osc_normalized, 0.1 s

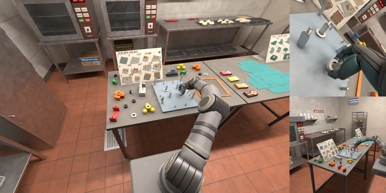R 603 -287 62, 1 -1 -100, 100 0 1, 31, tips 13 16 104, 18 58 105, 3 59 105. Base. Head -12 47. Camera 18 142 713, 67 -14 -73, -20 -98 0

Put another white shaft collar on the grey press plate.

[0.000, 0.000, -0.036, 0.000, 0.000, 0.000, 0.61, 0.000, 0.000, 0.000, 0.000, 0.000, 0.000, 0.000, 0.000, 0.000, 0.000, 0.000, 0.000, 0.000, 0.000]
